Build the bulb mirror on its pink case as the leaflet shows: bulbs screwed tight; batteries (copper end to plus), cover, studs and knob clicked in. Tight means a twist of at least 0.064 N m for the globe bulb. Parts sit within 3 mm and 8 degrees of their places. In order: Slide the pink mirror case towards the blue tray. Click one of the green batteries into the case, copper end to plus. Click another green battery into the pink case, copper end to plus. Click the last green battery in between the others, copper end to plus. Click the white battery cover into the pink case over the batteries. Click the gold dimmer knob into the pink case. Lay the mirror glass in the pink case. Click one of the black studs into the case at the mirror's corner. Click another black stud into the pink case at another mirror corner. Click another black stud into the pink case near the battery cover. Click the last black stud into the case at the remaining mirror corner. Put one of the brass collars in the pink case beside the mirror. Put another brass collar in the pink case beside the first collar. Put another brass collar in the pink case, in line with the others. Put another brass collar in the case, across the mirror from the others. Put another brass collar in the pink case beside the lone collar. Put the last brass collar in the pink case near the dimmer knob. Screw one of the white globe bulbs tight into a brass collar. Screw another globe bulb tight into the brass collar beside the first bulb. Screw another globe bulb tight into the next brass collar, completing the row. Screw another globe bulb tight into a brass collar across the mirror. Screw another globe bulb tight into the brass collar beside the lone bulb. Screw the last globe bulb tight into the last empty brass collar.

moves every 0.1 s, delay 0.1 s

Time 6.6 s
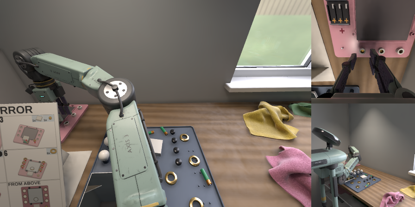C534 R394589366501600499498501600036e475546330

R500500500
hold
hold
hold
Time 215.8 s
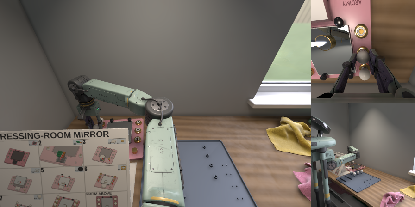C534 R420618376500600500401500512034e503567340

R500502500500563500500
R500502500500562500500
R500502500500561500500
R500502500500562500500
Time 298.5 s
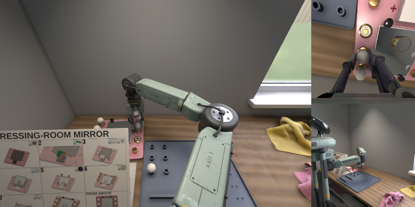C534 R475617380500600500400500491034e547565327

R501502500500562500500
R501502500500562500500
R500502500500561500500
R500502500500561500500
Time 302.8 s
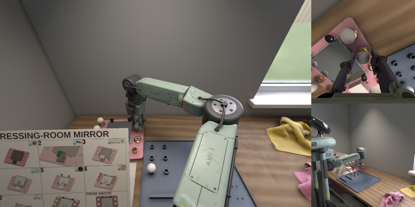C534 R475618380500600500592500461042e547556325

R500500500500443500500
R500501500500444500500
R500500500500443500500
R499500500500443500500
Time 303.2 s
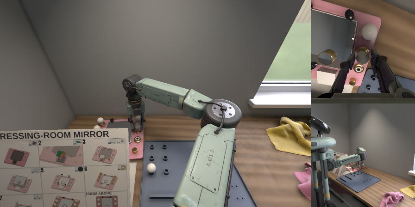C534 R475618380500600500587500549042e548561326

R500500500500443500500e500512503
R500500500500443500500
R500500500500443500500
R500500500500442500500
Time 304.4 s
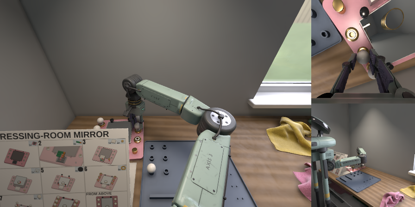C534 R475618380500600500409500541035e547569327

hold
R500500500500500500494
R500500500501501500500
R500500500500518500500
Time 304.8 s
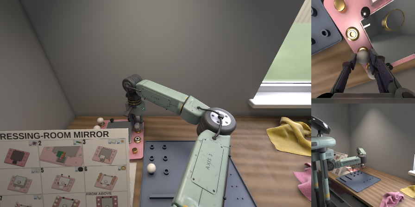C534 R475618380500600500409500541034e547569327

R500500500500541500500
R500500500500554500500
R500500500500557500500e501498499
R500500500500557500500
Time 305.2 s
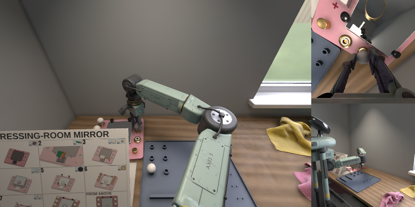C534 R475618380500600500455500589034e548568327

R500500500500557500500
R500500500500557500500
R500500500500557500500
R500500500500558500500
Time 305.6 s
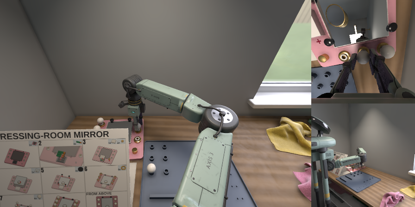C534 R475619380500600500535500594034e548565326

R500500500500557500500
R500500501500557500500
R500500501500558500500
R500500501500557500500
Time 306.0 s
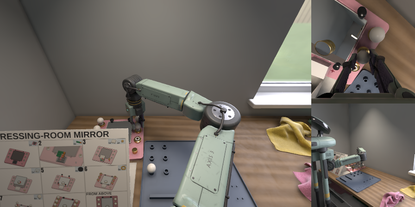C534 R475619380500600500592500538034e548562326

R500500501500557500500
R500500501500557500500
R500500501500558500500
R501500501500557500500e499492498
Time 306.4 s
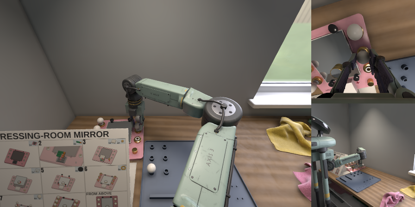C534 R475619380500600500591500459034e547557325

R501500500500558500500
R501500500500558500500
R501500500500557500500
R501500500500558500500
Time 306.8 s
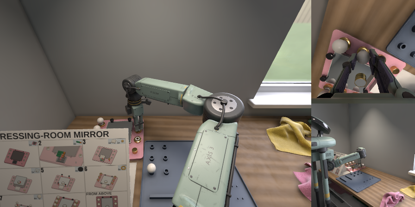C534 R475619380500600500541500409034e546554324

R501500500500556500510
R501500500500539500508
R500500500500517500500
R500500500
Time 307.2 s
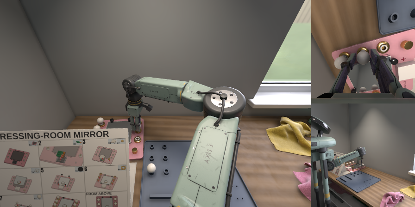C534 R475619380500600500477500403042e545549323

R500500500500499500500
R500500500500481500500
R500500500500459500500
R500500500500446500500e504516504
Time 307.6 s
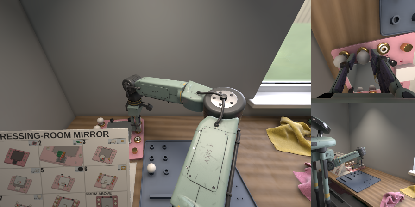C534 R475619380500600500494500400042e545549323

R500500500500443500500
R500500500500443500500
R500500500500443500500
R500500500500443500500
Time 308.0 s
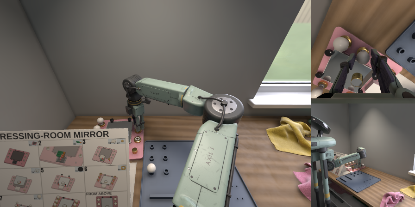C534 R475619380500600500568500427042e547555324

R500501500500443500500
R500500500500442500500
R499500500500443500500
R500500500501443500500
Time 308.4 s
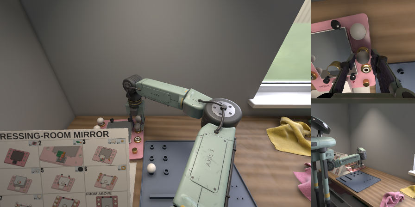C534 R475619380500600500599500511042e547560326

R500500500500443500500
R500500500500443500500
R500500500500443500500
R500501500500442500500
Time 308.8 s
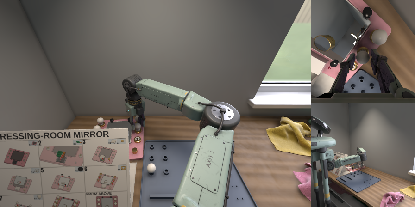C534 R475619380500600500568500574042e547563326

R500500500500443500500
R500500500500443500500
R500500500500442500500
R500500500500442500500
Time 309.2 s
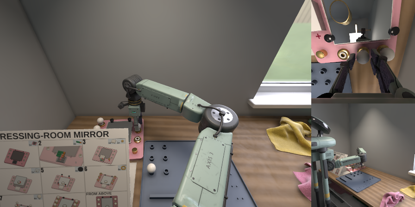C534 R475619380500600500492500600042e548566327

R500500500500443500500e499508502
R500500500500443500500
R500500500500443500500
R500500500500461500500
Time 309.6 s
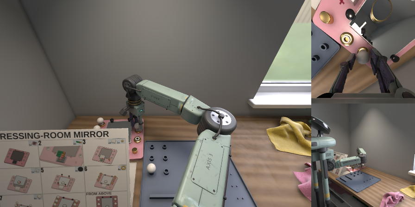C534 R475619380500600500416500554042e548569327

hold
R500500500500497500500
hold
R500500500500500500488
hold
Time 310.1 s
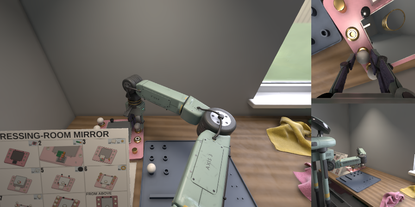C534 R475619380500600500409500541042e548570327

hold
hold
R500500500500502500500
R500500500500519500494
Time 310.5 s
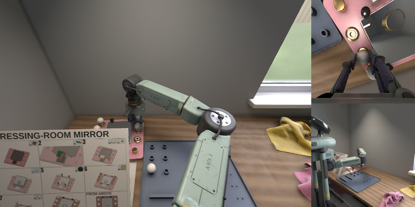C534 R475619380500600500409500541034e547570327

R500500500500540500500
R500500500500553500500
R500500500500557500500e501498499
R500500500500557500500
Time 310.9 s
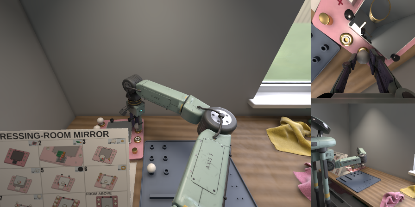C534 R475619380500600500438500578034e548568327

R500500500500558500500
R500500500500558500500
R500500500500556500500
R500500500500558500500
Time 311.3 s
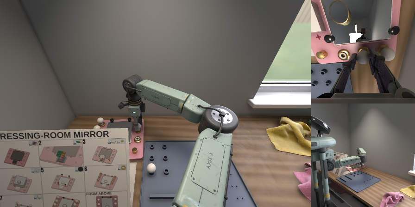C534 R475619380500600500514500599034e548566327

R500500500500558500500
R500500501500558500500
R500500501500558500500
R500500501500558500500
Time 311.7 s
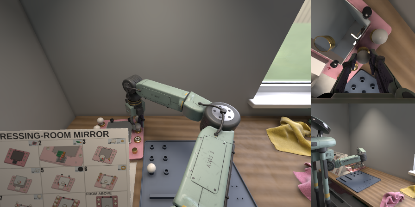C534 R475619380500600500582500557034e548563326

R500500501500557500500
R500500501500557500500e499494499
R500500501500558500500
R501500500500557500500
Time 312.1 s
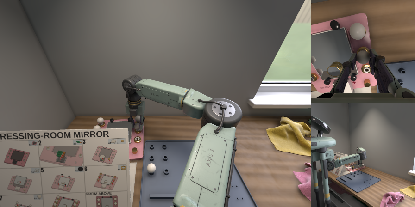C534 R475619380500600500595500468034e547559325

R501500500500558500500
R501500500500557500500
R501500500500558500500
R501500500500557500500
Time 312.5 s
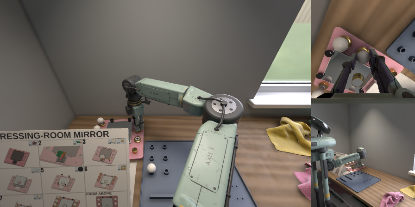C534 R475619380500600500541500409034e546554324

R501500500500557500510
R501500500500538500508
R500500500500517500500
hold
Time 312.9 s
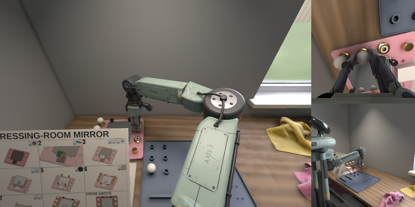C534 R475619380500600500477500403042e545550323

R500500500500498500500
R500500500500480500500
R500500500500458500500
R500500500500443500500
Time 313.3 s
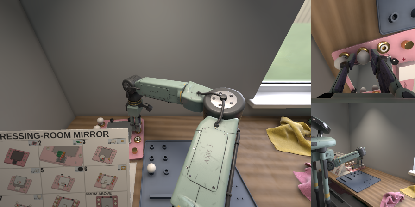C534 R475619380500600500495500400042e546551324

R500500500500441500500
R500500500500441500500e503516504
R500500500500439500500
R500501500500441500500
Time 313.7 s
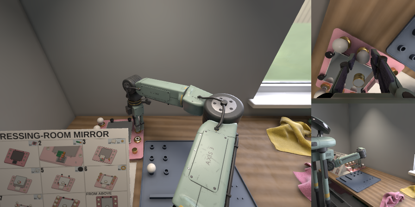C534 R475619380500600500564500423042e547556325

R500501500500441500500
R499500500500440500500
R500500500500441500500
R500500500500441500500
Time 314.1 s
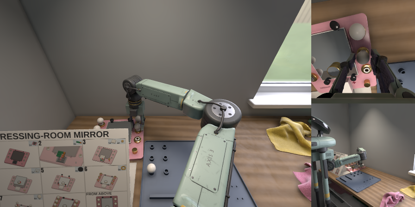C534 R475619380500600500600500498042e547561326

R500500500500439500500
R500500500500439500500
R500500500500439500500
R500500500500440500500
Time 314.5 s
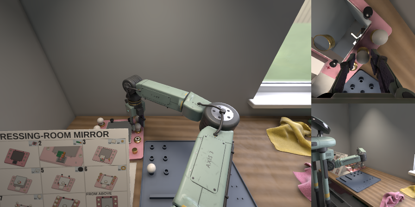C534 R475619380500600500567500575042e548564326

R500500500500440500500
R500501500500439500500
R500500500500440500500
R500500499500441500500
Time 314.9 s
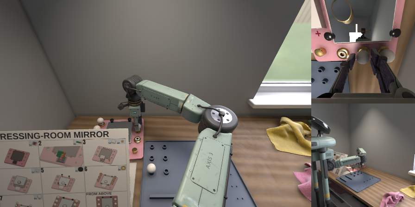C534 R475619380500600500486500599042e548567327

R500500500500439500500e499510502
R500500500500440500500
R500500500500442500488
R500500500500460500500
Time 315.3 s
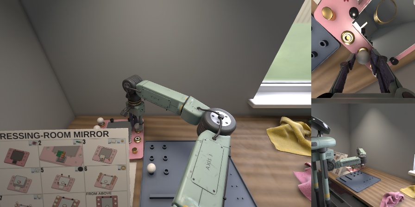C534 R475619380500600500411500545042e548570327

R500500500500482500500
hold
hold
R500500500500501500494
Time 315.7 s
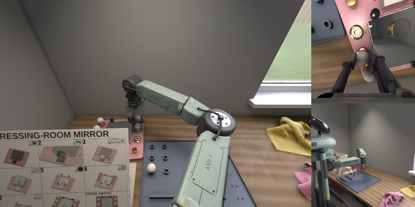C534 R475619380500600500402500520034e548571327

R500500500500502500500
R500500500500519500500
R500500500500540500500
R500501500500553500500
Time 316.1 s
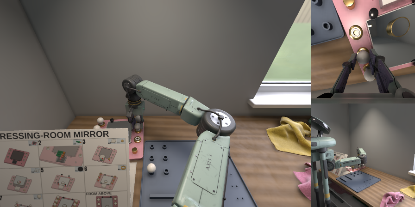C534 R475619380500600500405500530034e548570327

R500500500500557500500
R500500500500557500500
R500501500500557500500
R500501500500558500500
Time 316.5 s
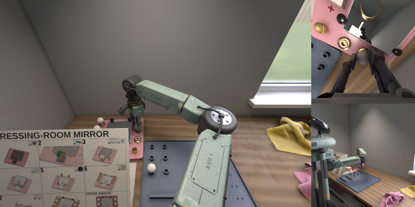C534 R475619380500600500464500593034e548567327

R500501500500557500500e501498499
R500501500500558500500
R500500500500558500500
R500501500500558500500
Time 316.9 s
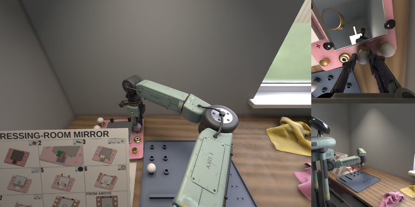C534 R475619380500600500534500594034e548566327

R500501500500557500500
R500500500500557500500
R500500500500558500500
R500500500500558500500
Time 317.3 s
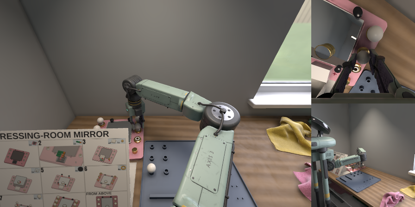C534 R475619380500600500596500530034e548562326

R500500500500558500500
R500501500500557500500
R500501500500558500500
R500501500500557500500e499492498
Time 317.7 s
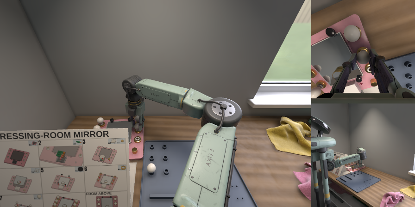C534 R475619380500600500591500458034e547558325

R500500500500557500500
R500500500500558500500
R500500500500556500500
R500500500500538500500
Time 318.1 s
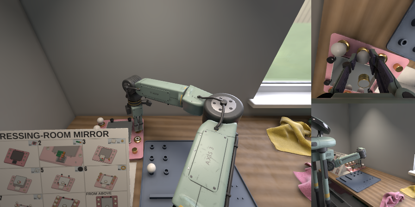C534 R475619380500600500531500405034e546554324

R500500500500517500500
hold
hold
R500500500500512500500
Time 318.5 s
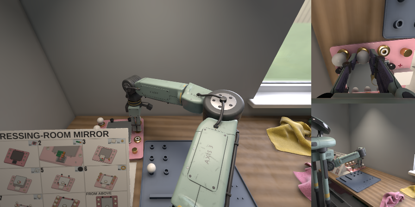C534 R475619380500600500497500400034e546552324

R500500500500521500500
R500500500500517500500
hold
hold
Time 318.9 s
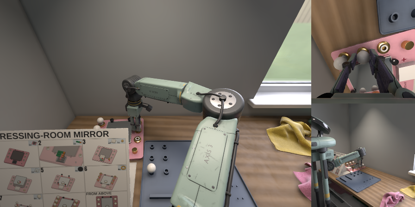C534 R475619380500600500478500402035e545550324

hold
R500500500500501500510
hold
hold
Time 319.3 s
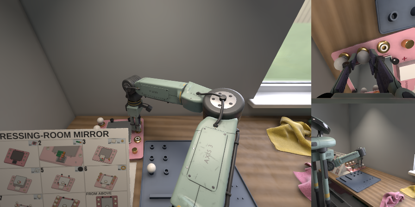C534 R475619380500600500477500403035e545550323

hold
hold
hold
R500490500
R501479499500497500500
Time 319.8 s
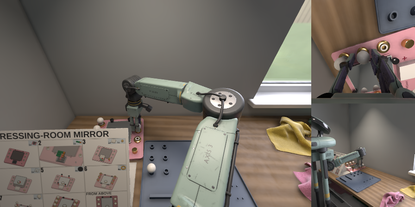C534 R475619380500600500476500403044e545550323

R507471494500486500500
R515470487500474500500e516495487
R524476477500463500500
R531485470500457500500
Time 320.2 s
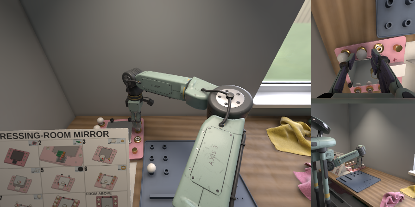C534 R478609378500600500495500400044e548547320

R536494462499455500500
R537499456499456500500
R531501450499456500500
R522501446499455500500e533518467
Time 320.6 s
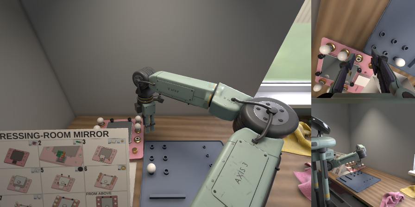C534 R492605363500600501554501416044e564549307

R510501443499455499500e526518473
R502502442499456499500e521518478
R497505444499456499500
R496509453498461500500
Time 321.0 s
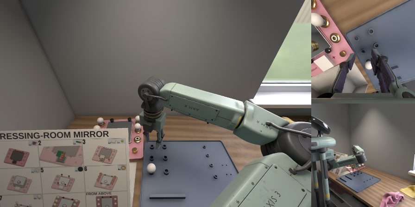C534 R497605337500600501596500473044e577558293

R496517466498475500500
R497521478
R498516489499498500500
R499506496
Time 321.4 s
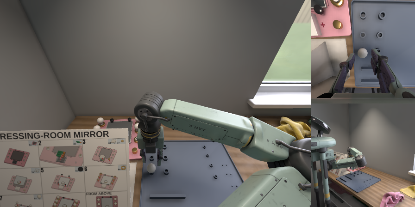C534 R496612324500600500600500502044e580563291

R500500500500500500503
hold
R500500500
hold
